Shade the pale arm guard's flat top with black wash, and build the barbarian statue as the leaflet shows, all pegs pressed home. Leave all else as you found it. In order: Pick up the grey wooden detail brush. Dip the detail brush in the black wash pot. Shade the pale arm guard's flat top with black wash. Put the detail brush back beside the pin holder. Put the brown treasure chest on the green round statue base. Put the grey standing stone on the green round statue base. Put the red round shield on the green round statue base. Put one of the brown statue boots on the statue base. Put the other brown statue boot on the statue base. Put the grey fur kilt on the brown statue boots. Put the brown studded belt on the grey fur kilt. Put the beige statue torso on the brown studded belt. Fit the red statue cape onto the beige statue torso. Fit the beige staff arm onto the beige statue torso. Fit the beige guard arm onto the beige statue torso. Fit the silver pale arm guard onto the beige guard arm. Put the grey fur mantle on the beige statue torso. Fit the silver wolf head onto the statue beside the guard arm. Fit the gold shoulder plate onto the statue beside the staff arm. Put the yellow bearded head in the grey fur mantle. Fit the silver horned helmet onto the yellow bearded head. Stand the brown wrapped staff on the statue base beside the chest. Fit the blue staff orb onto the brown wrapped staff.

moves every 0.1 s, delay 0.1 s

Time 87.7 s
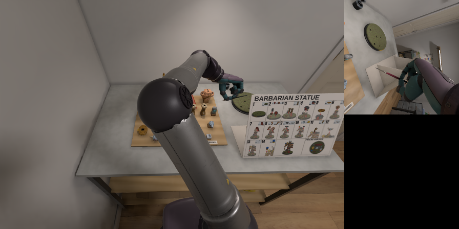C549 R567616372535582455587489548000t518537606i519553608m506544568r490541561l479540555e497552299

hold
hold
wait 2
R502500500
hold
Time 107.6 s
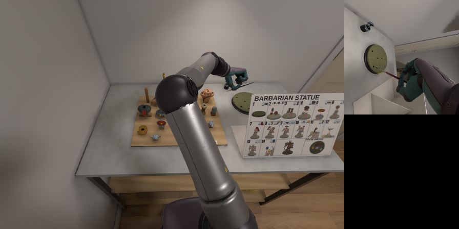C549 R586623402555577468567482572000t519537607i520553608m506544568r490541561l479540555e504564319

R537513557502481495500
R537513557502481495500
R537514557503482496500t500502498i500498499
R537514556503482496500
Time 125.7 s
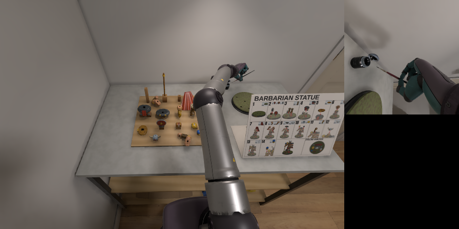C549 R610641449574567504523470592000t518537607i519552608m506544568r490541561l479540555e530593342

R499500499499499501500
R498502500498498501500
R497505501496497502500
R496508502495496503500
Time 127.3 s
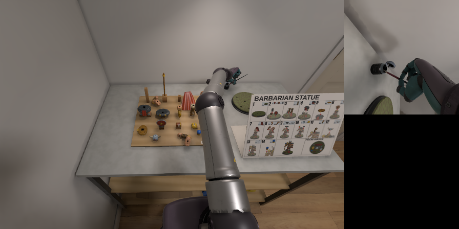C549 R604652453571570503520476595000t518537607i519552608m506544568r490541561l479540555e533599344

R510481491
R512476489
R512472488500501500500
R511472487500503501500
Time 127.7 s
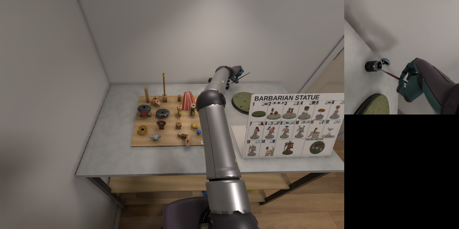C549 R607646451571570503519476595000t518537607i519552608m506544568r490541561l479540555e533593342

R504475483499506502500
R495479476499508502500
R484483466498510502500
R476484455498512503500
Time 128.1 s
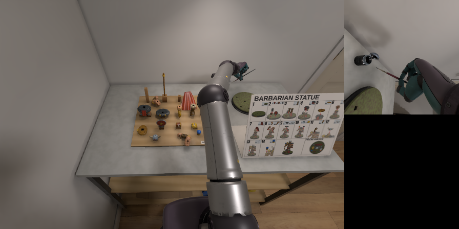C549 R607638443570572497528477593000t518537607i519552608m506544568r490541561l479540555e529585339

R471483447498515503500t500503498i500498499
R468483441498516504500
R466483439498517504500
R466483438498517505500
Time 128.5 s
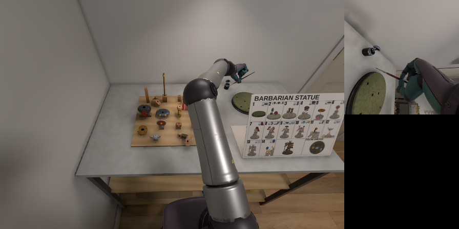C549 R598633427566574486541480589000t518537606i519553608m506544568r490541561l479540555e515573330

R467483438498518505500
R467483438498518505500
R467483438498518505500
R467483438498518505500
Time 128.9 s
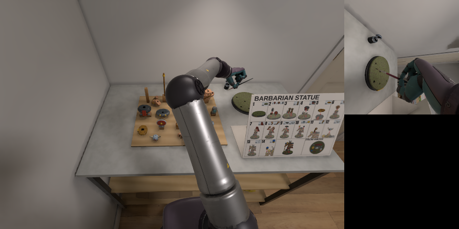C549 R586628407558577473559484579000t518537606i519553608m506544568r490541561l479540555e504564319

R467482438498518505500
R468483438499517505500
R467483438499517505500
R468483438499517505500
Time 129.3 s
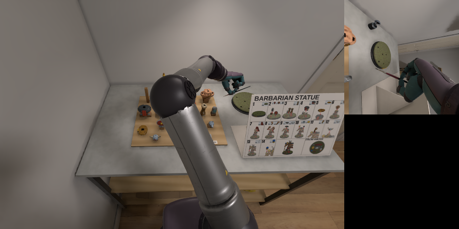C549 R575622386547580462574488566000t518537606i519553608m506544568r490541561l479540555e498555305

R468483438499518505500
R468483438499518505500
R468483438500518505500
R468484437500518505500
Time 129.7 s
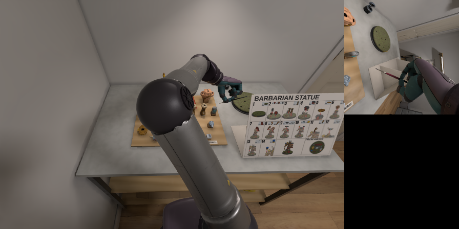C549 R562616363532582453587493548000t518537606i519553608m506544568r490541561l479540555e496548290

R468491437500517505500
R469501440500517505500e503487460
R475523450500517505500
R483543463501518504500
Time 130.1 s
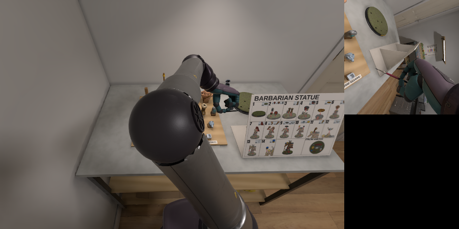C549 R550616343518584450595498531000t518537606i519553608m506544568r490541561l479540555e497543277

R491559478501518504500
R497564490501517504500
R501559497501514504500
R503549499502512503500
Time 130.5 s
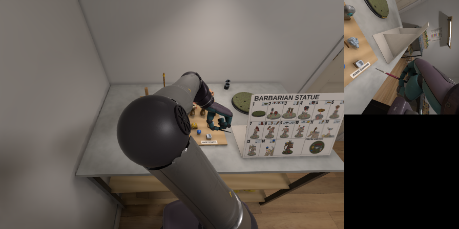C548 R550630344506585448599501514000t518537606i519553608m506544568r490541561l479540555e493545291

R503536498
R502525498501504501500
R501515499
R500509499
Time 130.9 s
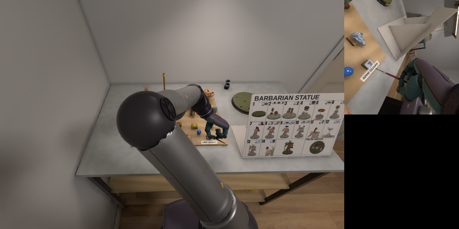C549 R548646338500586449600503505000t518537606i519553608m506544568r490541561l479540555e488554292

hold
R501502499
hold
hold
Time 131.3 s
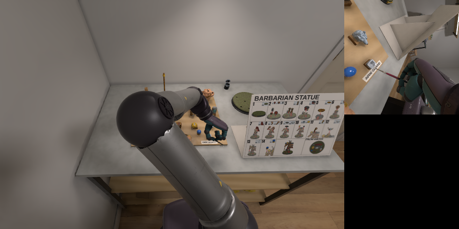C549 R548648338500586449600503505000t518537606i519553608m506544568r490541561l479540555e488554292

hold
hold
hold
R502500500
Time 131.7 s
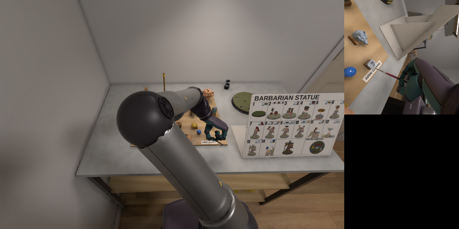C549 R548648338500586449600503505000t518537606i519553608m506544568r490541561l479540555e488554292

hold
hold
R501499499
hold
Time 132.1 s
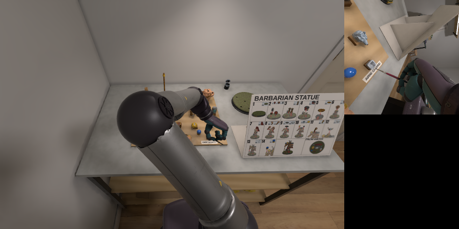C549 R548648338500586449600503505000t518537606i519553608m506544568r490541561l479540555e488554293

hold
R503501501
R506503503
R507505504
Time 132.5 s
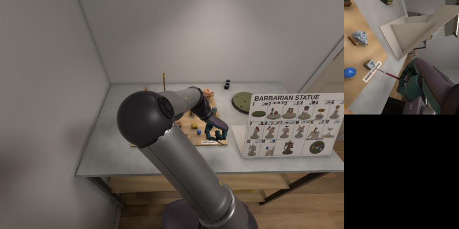C549 R548649338500586449600503505000t518537606i519553608m506544568r490541561l479540555e488555293

R506506504
R504506502
R503505501
R502504500
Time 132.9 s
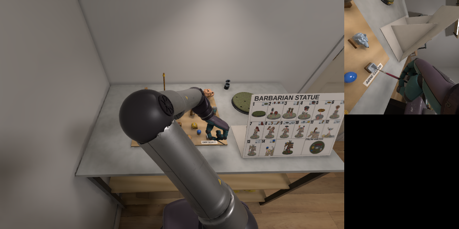C549 R550651340500586449600503505000t518537606i519553608m506544568r490541561l479540555e488556296

hold
hold
hold
hold
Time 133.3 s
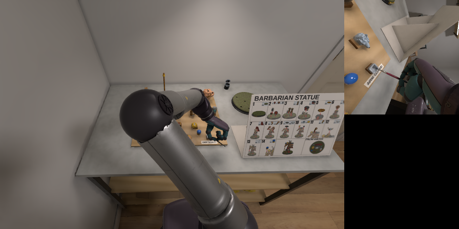C549 R550651340500586449600503505000t518537606i519553608m506544568r490541561l479540555e488556296

R503500494
R505501490
R505500493
R503500500t501502499
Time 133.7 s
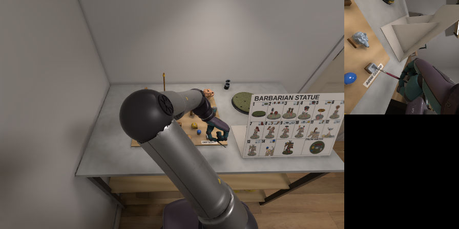C549 R551651338500586449600503505000t517537606i519553608m506544568r490541561l479540555e488556295

R501500507
R500500508
R501500502
R501499496
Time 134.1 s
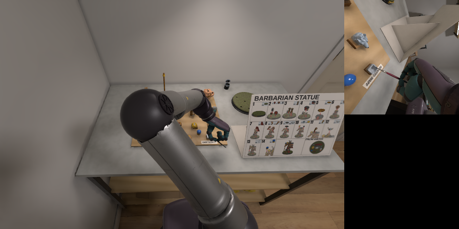C549 R551652340500586449600503505000t518537606i519553608m506544568r490541561l479540555e488557297

R501499491
R501499491
R501500496
R500500502
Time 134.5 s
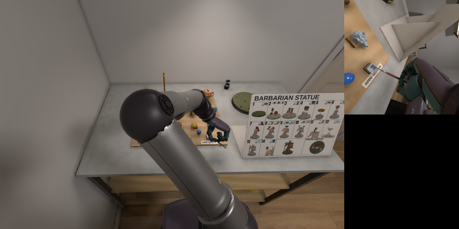C549 R551651338500586449600503505000t518537606i519553608m506544568r490541561l479540555e488556295

R500500507
R500500508
R500500506
R500499502
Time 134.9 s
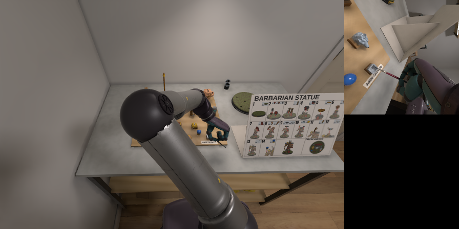C549 R551652340500586449600503505000t518537606i519553608m506544568r490541561l479540555e488557297

R500499499
R500499496
hold
R501500496
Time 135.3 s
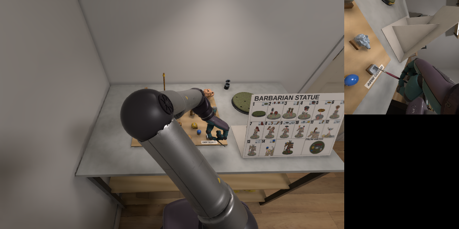C549 R550651340500586449600503505000t518537606i519553608m506544568r490541561l479540555e488557296

R501500498
R501500500
R500499502
R500499502
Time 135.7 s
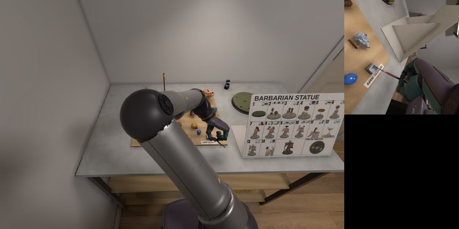C549 R550652340500586449600503505000t518537606i519553608m506544568r490541561l479540555e488557296

hold
R501500498
R501500496
R501500495
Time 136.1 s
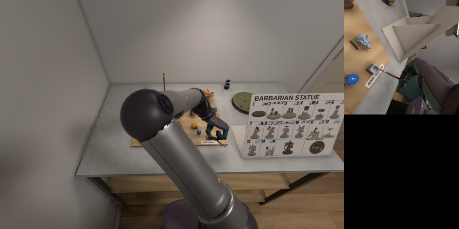C549 R550652340500586449600503505000t518537606i519553608m506544568r490541561l479540555e488557296

R500499497
R499499500
R498499502
R498500503
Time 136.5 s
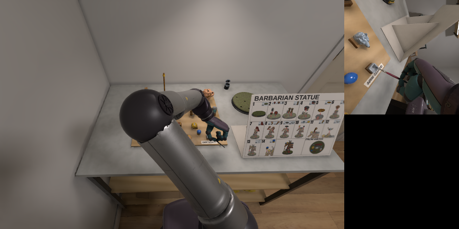C549 R550651340500586449600503505000t518537606i519553608m506544568r490541561l479540555e488556296

R499500499
R500500494t500502500i501497498
R500500490
R500499490
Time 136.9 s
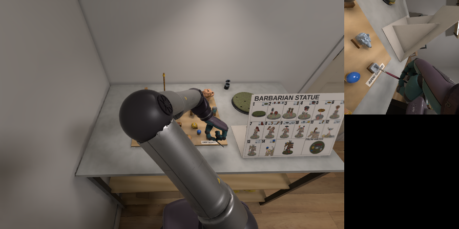C549 R549652339500586449600503505000t518537606i519553608m506544568r490541561l479540555e488556295

R501499496
R501500502
R501500507
R500500507
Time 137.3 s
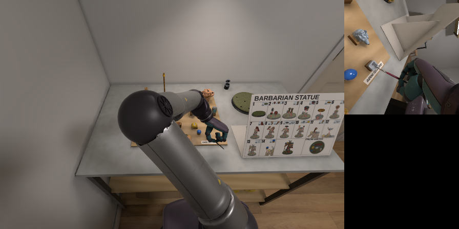C549 R549652339500586449600503505000t518537607i519553608m506544568r490541561l479540555e488556295

R500499502
R500499496
R501499492
R501500491
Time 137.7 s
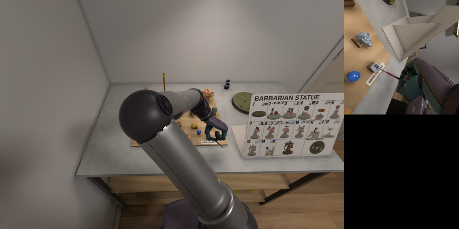C549 R549651339500586449600503505000t518537607i520553608m506544568r490541561l479540555e488556295

R501499493
R501498495
R501496497
R501494499
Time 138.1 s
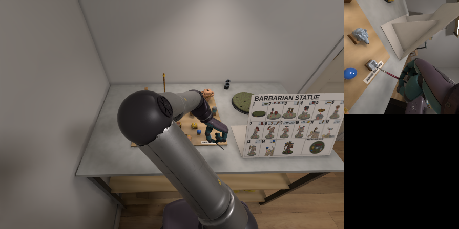C549 R549651337500586449600503505000t518537607i520553608m506544568r490541561l479540555e488555294

R501490499
R501486499
R501481499
R501476499500499500500
